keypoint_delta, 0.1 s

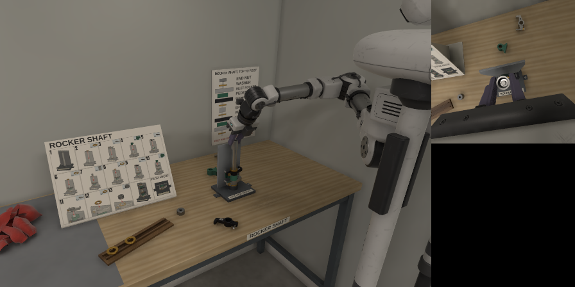R 78 429 1082, -27 86 42, 85 1 53, 26. Base. Camera 654, 0 38 93, 100 -1 0

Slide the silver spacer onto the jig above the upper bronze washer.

R500535500506500503494500497 B500500500
